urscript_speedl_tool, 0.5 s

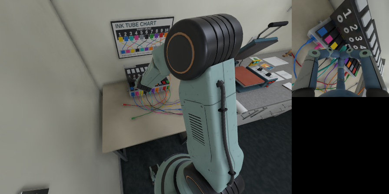R -45 536 563, -16 67 73, 78 -36 50, 1, tips 0 -9 133, 5 3 131, -8 6 133. Base. Head -14 52. Camera 1556, 0 78 62, 100 0 0

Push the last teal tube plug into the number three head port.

speedl(in_tool([0.017, 0.017, 0.036, -0.02, -0.01, 0.01]), a=5)
rq_move(255)
set_thumb([0.000, -0.005, 0.003])
set_index([0.006, 0.003, 0.006])
set_middle([-0.007, 0.004, 0.006])
set_base([0.000, 0.000, 0.000])
set_head([0.00, 0.00])
